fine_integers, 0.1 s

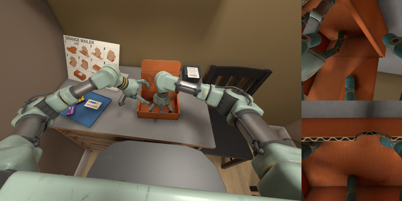R 496 -15 17, 1 1 -100, 48 88 1, 99, tips 0 -58 147, 50 28 146, -50 29 147. L 523 88 109, 29 -52 -80, 6 85 -52, 102, tips 0 60 146, 52 -30 147, -47 -32 147. Base. Head 5 52. Camera 96 8 615, 61 5 -79, 9 -100 0
49560,-1528,1708,7784,30357,168,9932,0,-5790,14668,5009,2776,14637,-5021,2865,14694,52270,8767,10913,-317,27279,-7869,10202,0,6036,14618,5212,-2956,14653,-4709,-3167,14687,0,0,0,880,9077

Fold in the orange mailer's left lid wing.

49453,-1683,236,7777,30427,41,10270,0,-5695,14720,5115,3457,14721,-5021,3160,14693,53348,8437,10773,-270,27190,-7822,10543,0,6037,14615,5243,-2964,14650,-5170,-3412,14683,9,1,3,899,9073
